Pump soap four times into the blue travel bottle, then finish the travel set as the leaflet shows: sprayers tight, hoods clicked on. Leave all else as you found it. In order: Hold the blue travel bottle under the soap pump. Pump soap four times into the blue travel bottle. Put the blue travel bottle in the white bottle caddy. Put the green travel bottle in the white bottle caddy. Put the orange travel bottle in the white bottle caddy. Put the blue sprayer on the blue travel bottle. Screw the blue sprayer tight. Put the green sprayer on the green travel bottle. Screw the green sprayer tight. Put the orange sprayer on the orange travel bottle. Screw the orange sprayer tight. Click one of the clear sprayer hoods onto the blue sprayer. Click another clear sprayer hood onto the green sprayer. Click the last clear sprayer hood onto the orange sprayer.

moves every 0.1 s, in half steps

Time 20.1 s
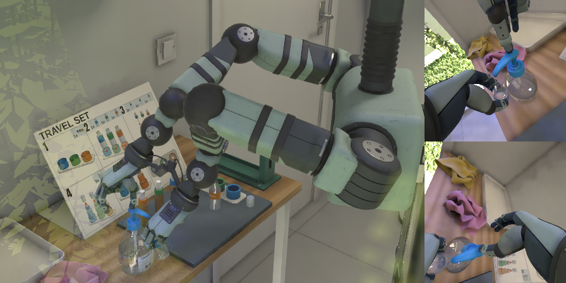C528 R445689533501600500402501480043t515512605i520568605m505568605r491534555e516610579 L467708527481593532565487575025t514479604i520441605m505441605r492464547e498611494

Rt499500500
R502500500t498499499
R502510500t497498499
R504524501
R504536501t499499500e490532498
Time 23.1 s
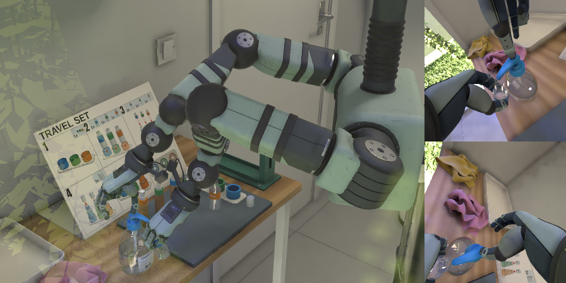C528 R445693532501600500402500481047t512509603i520568605m505568605r491534555e515613578 L467708527480593533565488575025t513479604i520441605m505441605r492464547e498611494

hold
Rt502504502
hold
R506518503
R506504503t502505501
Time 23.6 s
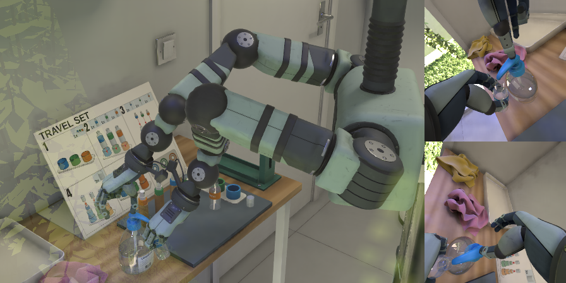C528 R445693532501600500402501481045t512510605i520568605m505568605r491534555e515613578 L467708527481593533565488575025t513479604i520441605m505441605r492464547e498611494

R504490503
R504480503t502504500
R504486501
R504494499
Rt499500500
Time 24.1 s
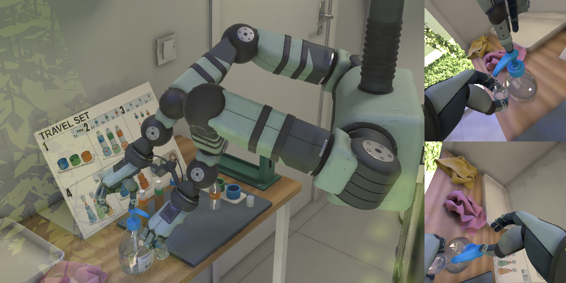C528 R445690533500600500402500480042t514513605i520568605m505568605r491534555e516610579 L467708527481593533565487575025t513479604i520441605m505441605r492464547e498611494

R502500500
R502510500t499498499
R504524501
R504538501t499498499
R504542501
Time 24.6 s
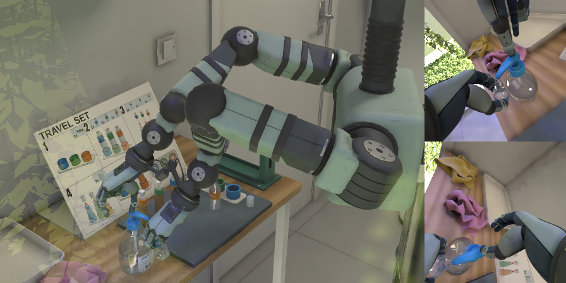C528 R445693532500600500402500481044t512512604i520568605m505568605r491534555e516611579 L467708527480593533565488575025t513479604i520441605m505441605r492464547e498610494

R504538503 Lt500491498m500504498
R504530503t500498501
hold
Rt501498502
hold
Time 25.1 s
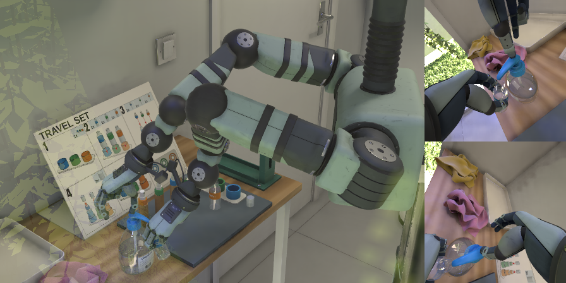C528 R445693532500600500402500481045t511511604i520568605m505568605r491534555e515613578 L467708527480593533565488575025t512479604i520441605m505441605r492464547e498611494

Rt502499502
hold
hold
Rt503499501
hold
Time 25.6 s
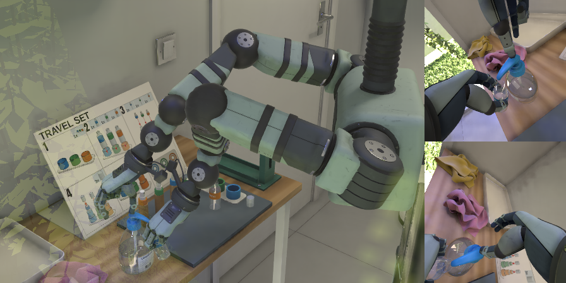C528 R445693532501600500402500481045t512511605i520568605m505568605r491534555e515613578 L467708527481593533565488575025t512479604i520441605m505441605r492464547e498611494

hold
hold
hold
Rt503499500
hold
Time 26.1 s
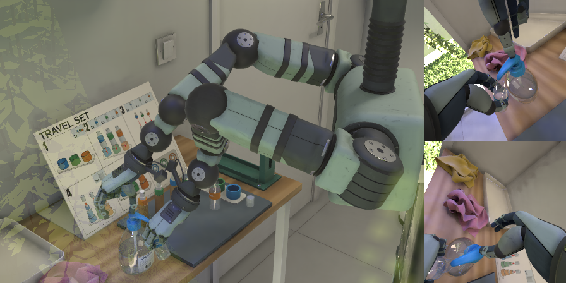C528 R445693532501600500402501481045t512511605i520568605m505568605r491534555e515613578 L467708527481593533565488575025t512479604i520441605m505441605r492464547e498611494

hold
R508512503
R508488503e502494512 L500498500
R505458505501498504500e507478517 L500496500
R510434512501496504500t502497500 L504496499
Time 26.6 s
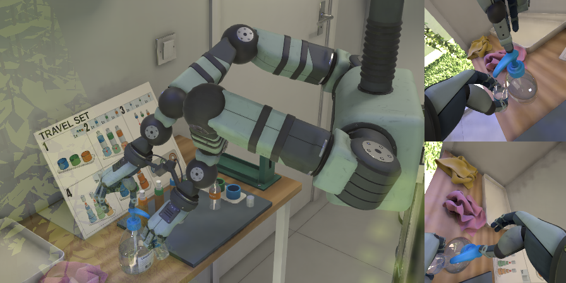C528 R445688533500600501402501480045t515510605i520568605m505568605r491534555e516610579 L466708527481593533565487575025t512479604i520441605m505441605r492464547e498610494

R517412531503492507500t500498500 L522496491
R528400551505490509500t498500500 L539494484500504500500
R536408570505490509500t498501500 L542490488503524505500
R537424577505490507500 L537488496505546507500
R530458565503492505500 L532482505509562509500
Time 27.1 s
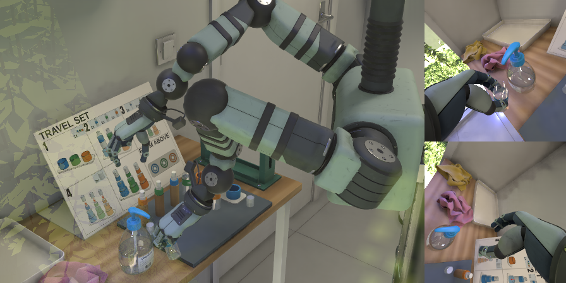C528 R452666548493600504404495471046t513510605i520568605m505568605r491534555e526594595 L475706525486591538581488558025t512479604i520441605m505441605r492464547e498607490

R521486544504494503500 L529480511511568508500e492484410
R511500522 L526478512511570508500e492494381
R503500507 L524476514511570506500e502496371
L524474514514570504500e514498373
L523472520516572502500
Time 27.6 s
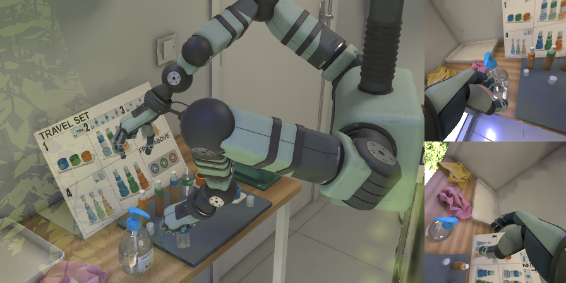C528 R454666553493600505405495470046t513510605i520568605m505568605r491534555e529592601 L482700529509586550600491499025t512479604i520441605m505441605r492464547e499604463

L523472524516572502500
L520472525516572501500
L520474525516572499500
L520474525517574497500t502491498i499507498m501504499
L522476526515572494500
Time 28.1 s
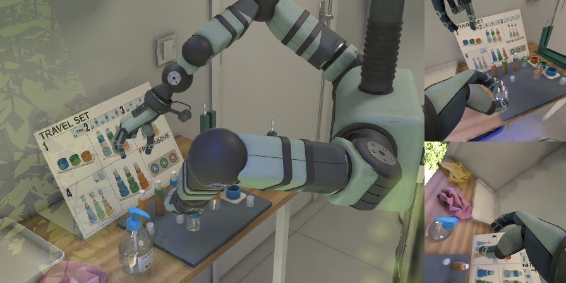C528 R454665553493600505405495470046t513510605i520568605m505568605r491534555e529592601 L488692535540580545579495439025t513479604i520441605m505442605r492464547e502608446

L522476528513570492500
L524478530512570490500
L522482530510566489500
L517490523507550493500
L512498514503532494500
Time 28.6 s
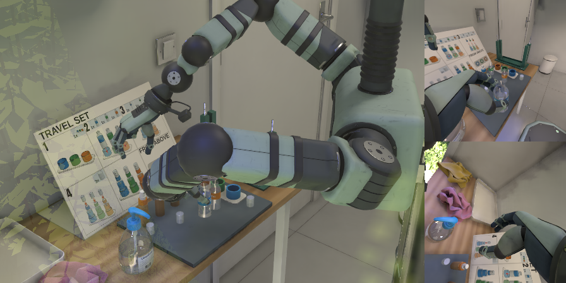C528 R454666553493600505405495470046t513510605i520568605m505568605r491534555e529592601 L493688541565573523536498407025t513480604i520442605m506442605r492464547e498611455

L509500507503518496500
R504496499500500502500 L506500503
L504500501500502500500
hold
hold
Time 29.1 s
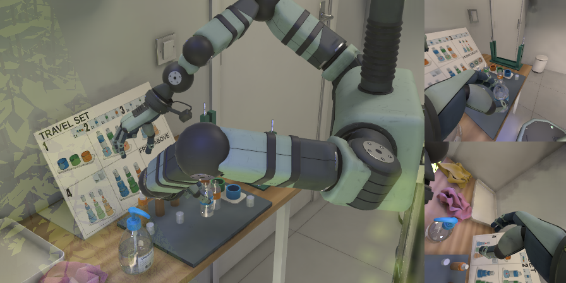C528 R454665553492600505405494470046t513510605i520568605m505568605r491534555e529592601 L494688541567572520530498405025t513480604i520442605m506442605r492464547e497612458

L502500500500500500500
hold
hold
hold
L502500500
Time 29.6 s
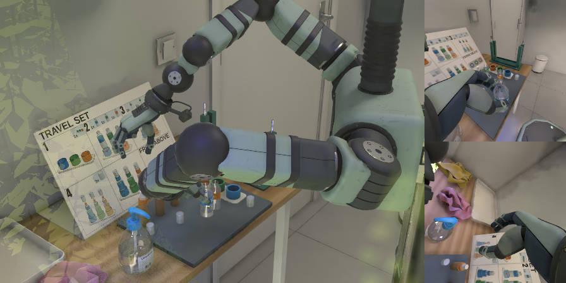C528 R454665553492600505405494470046t513510605i520568605m505568605r491534555e529592601 L494689541567572520530498405025t513480604i520442605m506442605r492464547e497612458

hold
hold
hold
B500497498
B500488493
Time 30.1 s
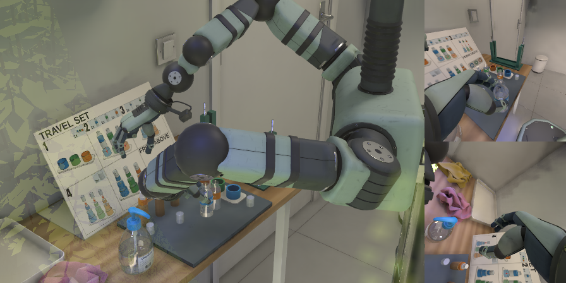C528 R454665553492600505405494470046t513510605i520568605m505568605r491534555e530592601 L494689542567572519530498405025t513480604i520442605m506442605r492464547e497612458

B499475486
B498461479
B497450472
B496443468
B496439467
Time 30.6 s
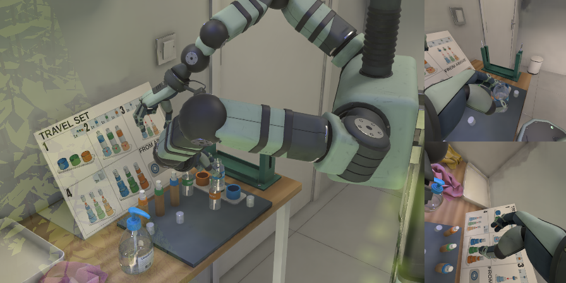C528 R464665590493600505402494479046t513510605i520568605m505568605r491534555e542592627 L503689575568572513521497402025t513480604i520442605m506442605r492464547e497612487

B496441468
B496446470
B497455474
B498467481
B499481489
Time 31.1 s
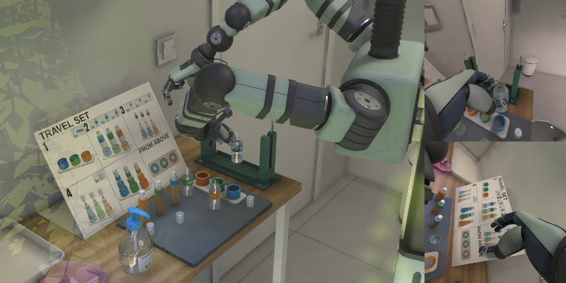C528 R478665624493600506401494488046t513510605i520568605m505568605r491534555e559592655 L515689606569572506512497401025t513480604i520442605m506442605r492464547e501612521

hold
hold
hold
hold
hold
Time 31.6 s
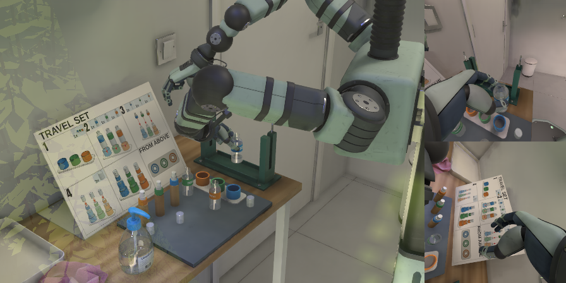C528 R477665623493600507401494488046t513510605i520568605m505568605r491534555e560592657 L514689605569572507512498401025t513480604i520442605m506442605r492464547e502612523

hold
hold
hold
hold
L499516496
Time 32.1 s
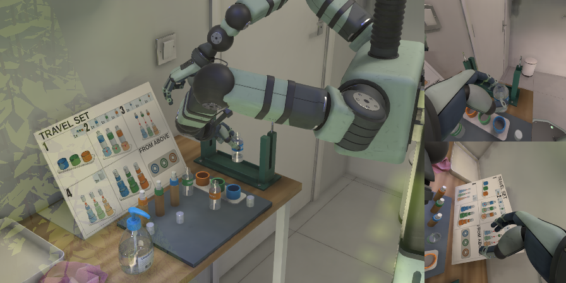C528 R477665624493600506401494488046t513510605i520568605m505568605r491534555e560592657 L514689605569572507512498401025t513480604i520442605m506442605r492464547e502612523

L499534496
L499560496
L496572497
L498566498
L500546498
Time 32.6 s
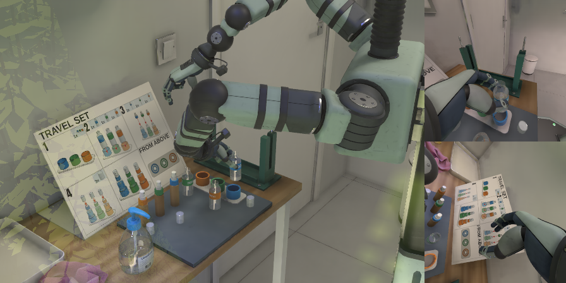C528 R477665624493600506401494488046t513510605i520568605m505568605r491534555e560592657 L513704604569572507512498401025t513480604i520442605m506442605r492464547e500622526

L502524498
L504510499
R504498501 L504500501500500502500
hold
L502498500
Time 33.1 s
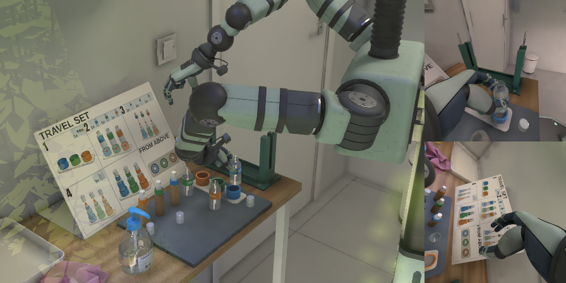C528 R477665624493600506401494488046t513510605i520568605m505568605r491534555e560592657 L513707604569572507512498401025t513480604i520442605m506442605r492464547e499624527

hold
L500500498
L497508495
L493518493500500502500
L495530495
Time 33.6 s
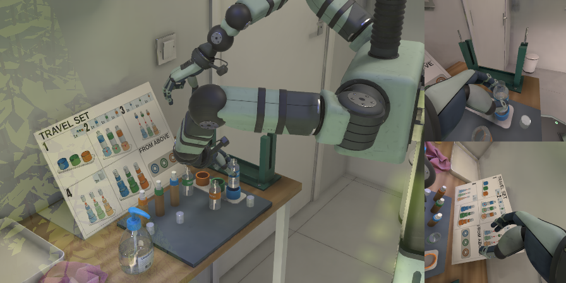C528 R477665624493600506401494488046t513510605i520568605m505568605r491534555e561592657 L512709603568573507512498401025t513480604i520442605m506442605r492464547e499625527

L500538498
L502536498
L502530498
L502518500
hold
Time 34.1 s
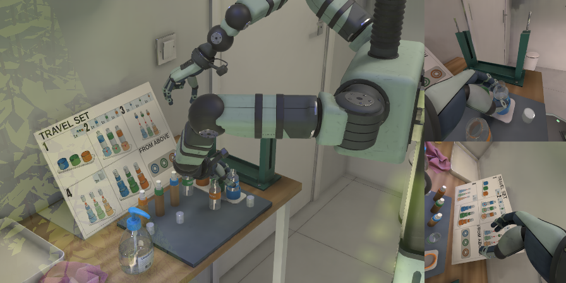C528 R477665624493600506401494488046t513510605i520568605m505568605r491534555e560592657 L512717603568573507512498401025t513480604i520442605m506442605r492464547e499631529

L502500500
hold
hold
Lt500495499i500503499m499502499
L502498500t499500500i500500501m500501500
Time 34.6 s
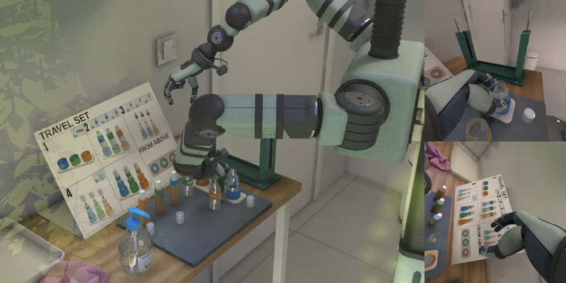C528 R477665624493600506401494488046t513510605i520568605m505568605r491534555e560592657 L512717603568573507512498401026t513480604i520441605m505442605r492464547e499632530

L502496500t500501500i500499500m500499500
hold
L500496498t500501500i500499500m500498500
L500496498i500498500
L500494500t500505500i500495500m500495500
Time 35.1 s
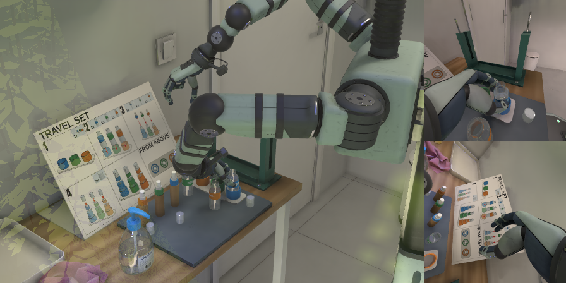C528 R477665624493600506401494488046t513510605i520568605m505568605r491534555e560592657 L511716603568573507512498401030t513482604i520439605m506440605r492464547e499631529

R504500499t500502500i500498500m500498500 L498488500t500507500i500493500m500493500r500501504
R507512491500496500500t500505500i500495500m500495500 L488474498t500507500m500493500r500501505
R511530480500490500500 L480458497r500500506
R515556466500484500500t500505499i500498500m500498499 L475442490r500501505
R519578458500478500500t501521495i499490498m500491497r500500498 L478432474r500501504
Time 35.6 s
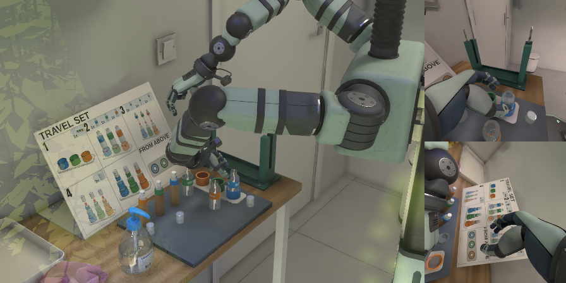C528 R479674619493600506402494480035t513516604i520563605m505563605r491534555e559594657 L507707602568573507512498401044t513489604i520433605m506432605r492466554e499626527

R519594454500474500500t500502500i500499500m500499500r500499500 L505442440
R517600458500472500500t499497501m500501501 L535462408
R512600465498474500500t499490502 L557496396e515474419
R508594475498476502500 L560522404
R504576488500482502500i500501500e479562505 L545538434
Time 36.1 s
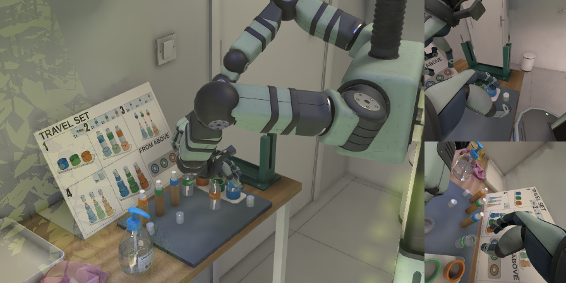C528 R482699610492600504409494458034t512516605i520562605m505563605r491533555e551608657 L516704579568573507512498401044t513489604i520433605m506432605r492466555e503616509

R500552498500488500500 L524540465
R499526504500494500500 L512528490
L504510499
R504500501
L504498499
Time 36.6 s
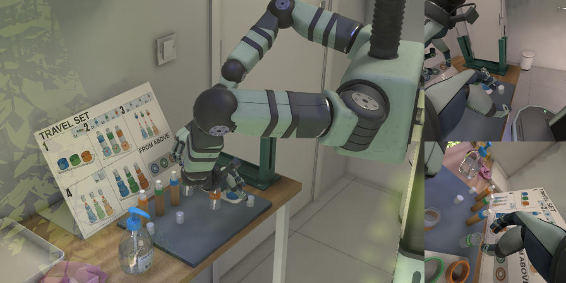C528 R482704610492600504411494454035t512515605i520563605m505563605r491533555e549614657 L518708577568573507512498401044t513489604i520433605m506432605r492466555e502619508

hold
hold
hold
hold
L504498503
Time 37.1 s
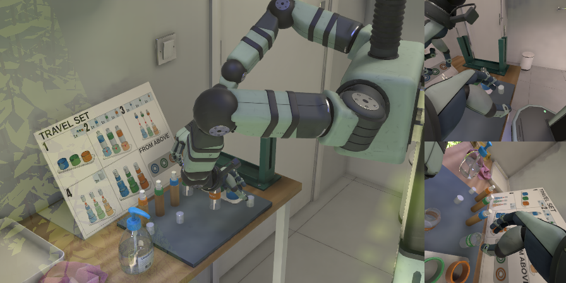C528 R482704610492600504411494454035t512515605i520563605m505563605r491533555e549614657 L518708577568573507512498401044t513489604i520433605m506432605r492466555e502619508

L504498503
R502498502
hold
hold
hold
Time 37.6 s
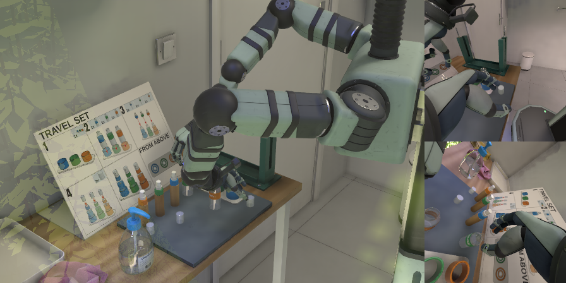C528 R481704610492600504411494454035t512515605i520563605m505563605r491533555e549614657 L518708577568573507512498401044t513489604i520433605m506432605r492466555e502619508

R502506498498498500500
R499514496
R496524497
R496530499500500502500t500502500i500499500m500499500
R500528500t500504500
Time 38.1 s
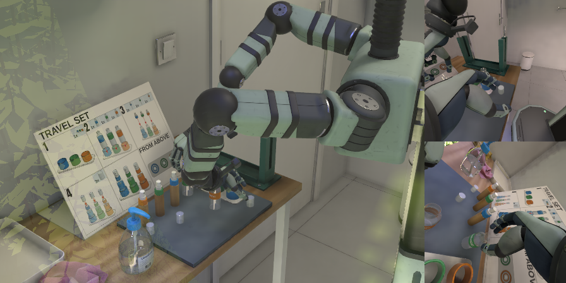C528 R480710610492600503412494454034t512516605i520563605m505562605r491533555e548618657 L518708577568573507512498401044t513489604i520433605m506432605r492466555e502619508

R502520500t501508499i500497500m500497499r500501498
R502512500t500503500i500498500m500497500r500501500
Rt500504500i500495500m500495500
Rt500503500i500493500m500492500r500500501
Rt500504500i500490500m500493500
